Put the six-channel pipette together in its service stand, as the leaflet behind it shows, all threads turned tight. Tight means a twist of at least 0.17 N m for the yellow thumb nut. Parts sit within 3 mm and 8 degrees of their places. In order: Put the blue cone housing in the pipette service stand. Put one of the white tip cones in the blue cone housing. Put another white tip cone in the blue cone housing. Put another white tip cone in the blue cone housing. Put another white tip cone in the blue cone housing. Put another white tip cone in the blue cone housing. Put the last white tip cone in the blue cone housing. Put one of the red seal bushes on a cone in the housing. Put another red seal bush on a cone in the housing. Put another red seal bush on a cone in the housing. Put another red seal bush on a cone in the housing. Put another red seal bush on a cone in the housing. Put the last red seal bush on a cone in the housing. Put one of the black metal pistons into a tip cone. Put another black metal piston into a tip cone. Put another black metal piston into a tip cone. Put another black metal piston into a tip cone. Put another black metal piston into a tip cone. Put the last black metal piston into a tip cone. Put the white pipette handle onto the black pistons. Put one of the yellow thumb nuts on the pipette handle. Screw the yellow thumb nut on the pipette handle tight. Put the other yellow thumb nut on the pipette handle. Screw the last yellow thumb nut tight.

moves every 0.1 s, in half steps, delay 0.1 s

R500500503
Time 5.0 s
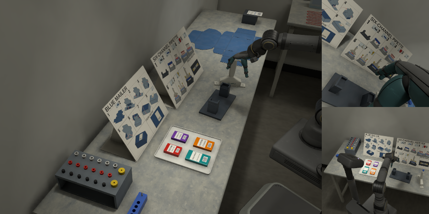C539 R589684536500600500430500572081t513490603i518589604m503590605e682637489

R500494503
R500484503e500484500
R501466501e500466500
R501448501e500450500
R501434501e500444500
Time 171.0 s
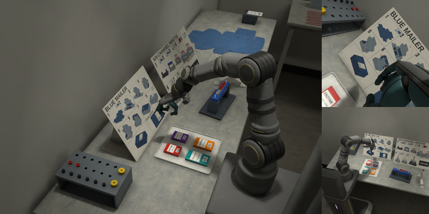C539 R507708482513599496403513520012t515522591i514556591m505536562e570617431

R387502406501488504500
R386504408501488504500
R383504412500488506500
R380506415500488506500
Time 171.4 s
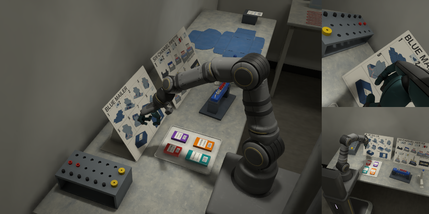C539 R491709469512599497402512515012t515522591i514556591m505536562e566618430

R377510423501488508500
R374514428501486508500
R372518433502486510500
R370520438502488510500
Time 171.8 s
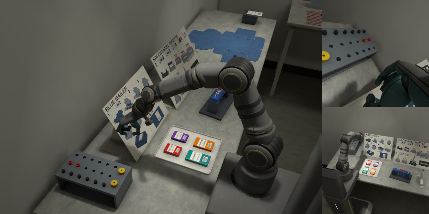C539 R471710455509600498401509508012t515522591i514556591m505536562e556622430

R367524443502488510500
R368528445501488508500
R369532449501488508500
R375536451501490508500
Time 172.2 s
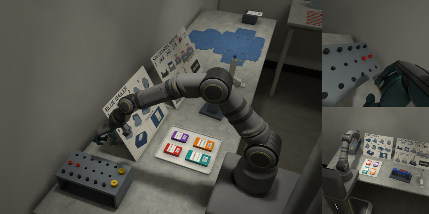C539 R450714445504600500400504500012t515522591i514556591m505536562e542631429

R384540454500490506500
R404546461500492506500
R428548469500492504500
R457536482
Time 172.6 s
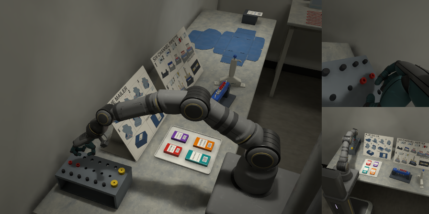C539 R429721436501600500400501494012t515522591i514556591m505536562e527651426

hold
hold
hold
R501500502
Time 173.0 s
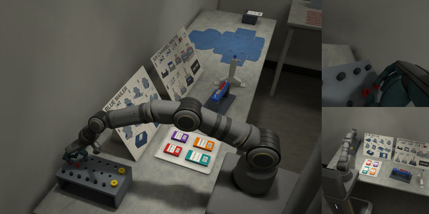C539 R425725435500600500400500492012t515522591i514556591m505536562e525656426

hold
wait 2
R503498503
hold
hold
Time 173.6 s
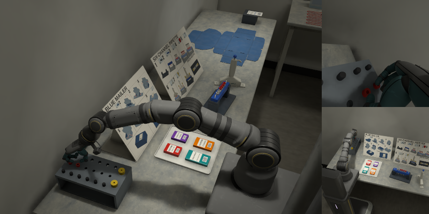C539 R425725435500600500400500493012t515522591i514556591m505536562e525655426

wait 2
R502504499
R502510499
R502518499
R502524499
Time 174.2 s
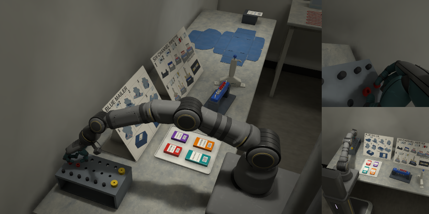C539 R425725435500600500400500492012t515522591i514556591m505536562e525655426

R500522500
R501518502t500503500i500498501
Rt500505500i500496501
Ri500495500
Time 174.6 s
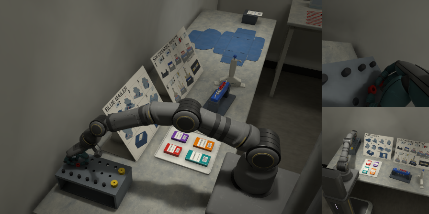C539 R425729434500600500400500492011t515522591i514556591m505536562e524657426

Ri501495500
Rt500502500i501495500
Ri501495500
Rt500499499i500499499
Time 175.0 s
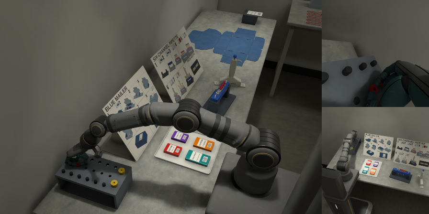C539 R425729435500600500400500493004t515527591i515551592m505536562e524657427

Rt500501498i500497497m500500499
Rt501505497i501494496m500500497
Rt501504498i501496498
Rt501505498i501494498m500500497
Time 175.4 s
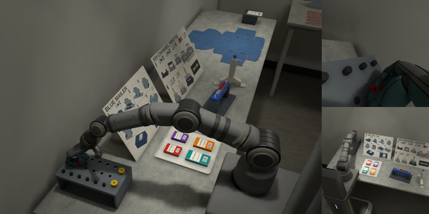C539 R425730435500600500400500492004t515527589i515550591m505536560e524657427

R500492500m500500497
R500484500
R508462503t500505498i501494497m500500497
R521434509500504500500t500506498i501493497
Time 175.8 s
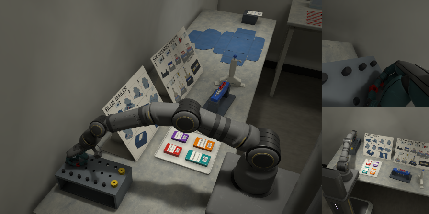C539 R425728435500600500400500492003t515527590i515549591m505536557e525656426

R544416520501506502500m500500498
R573412534501508502500m500500498
R599424546500510500500
R616438557502512499500
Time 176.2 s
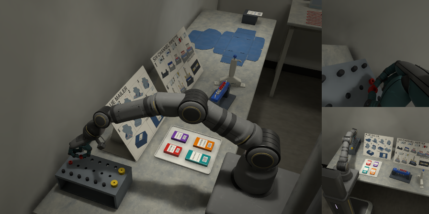C539 R433716438499600500400499496003t515527590i515549592m505536554e533641428

R624454562502512499500m500501499
R628466567502512499500
R628476573500512500500
R626484578500512500500
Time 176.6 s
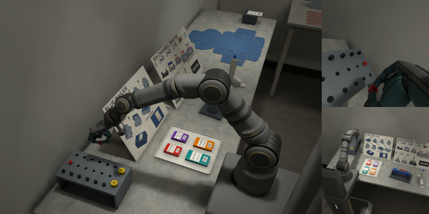C539 R452708448498600501400498503004t515527590i515549592m505537553e549626430

R621490582500512500500
R619496588501512497500
R618498590501514497500
R616500591502514499500
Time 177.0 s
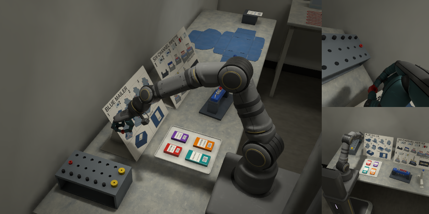C539 R472707462498600502400498509004t515527590i515549592m505537553e561620433

R615500593500512500500
R615502593500512500500
R613502594500512500500e542490503
R613504594502512499500e536492504
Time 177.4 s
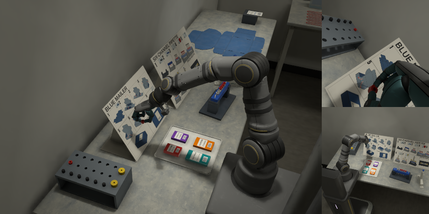C539 R490707477498600502401498517004t515527590i515549592m505537553e571618435

R613504594502514499500
R611504595502514499500
R611504595502514499500
R610506597502512499500
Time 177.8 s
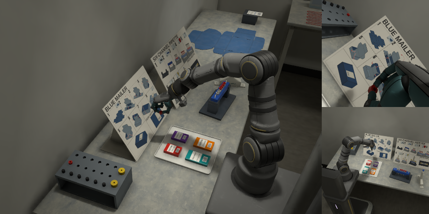C539 R508708492498600503403497524004t515527590i515549592m505537553e576618437

R610508597500512500500
R610508597500512500500
R609508596502514499500
R610510597502514499500
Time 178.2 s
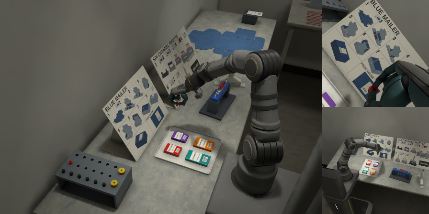C539 R526709508498600503405497531004t515527590i515549592m505537553e580620443

R609510596502514499500
R610512597502512499500
R610512597502512499500
R610512597502512499500
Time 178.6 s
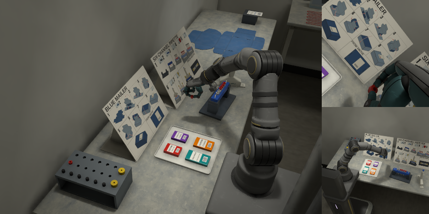C539 R543710524499600504407497537004t514527590i515549592m505537553e584625451

R607514596503514501500
R607516596503514501500
R606520593502512499500
R602522590502512499500
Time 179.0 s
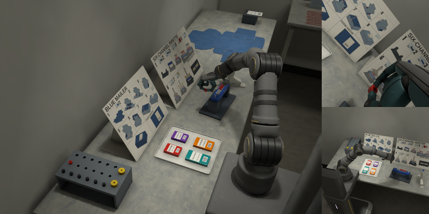C539 R561713540498600505410496544004t514527590i515549592m505537553e589633460

R589530577502510499500
R573538562502510499500
R550536541
R528524524502504499500
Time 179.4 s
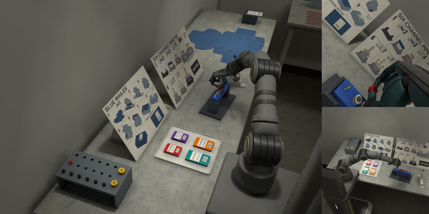C539 R575718553499600506413496549004t514527590i515549592m505537553e593644468

hold
hold
hold
hold
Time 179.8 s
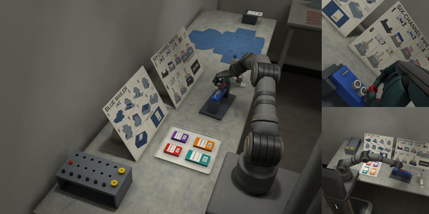C539 R578720555499600506413496550004t514527590i515549592m505537553e594646469

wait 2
R497498497
R495498498
hold
Rt502506498i502493496
hold
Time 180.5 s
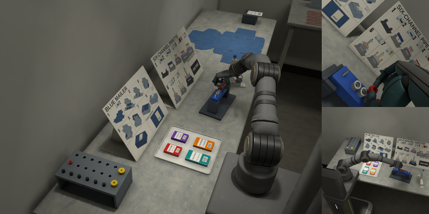C539 R577720555499600506413496550004t515527590i515549592m505537553e594646469

hold
R497502499497500497500
R497506499488502492500
R497510497482502486500
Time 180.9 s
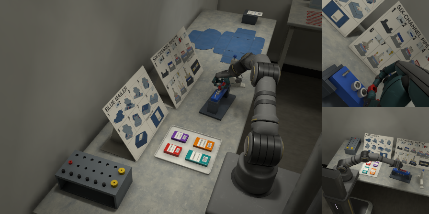C539 R577720554500600505413497550004t516527590i517549592m505537553e593646469

R495512498478502483500
R497514497478500481500
R497512497
R497510499
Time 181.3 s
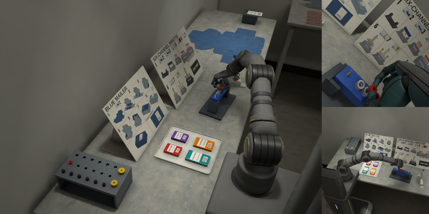C539 R577722554509599494414511550004t516527590i517549592m505537553e589651472

R494506500497500497500
R493504503500500500500
R494502502504500505500
R498502501509500512500
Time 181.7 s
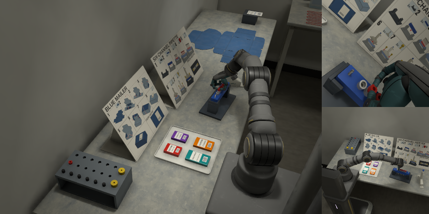C539 R576723554511599492414514550004t516527590i517549591m505537553e588652472

R503504497512500519500
R505506496513500523500
R503506497513500523500
R501504497511500517500
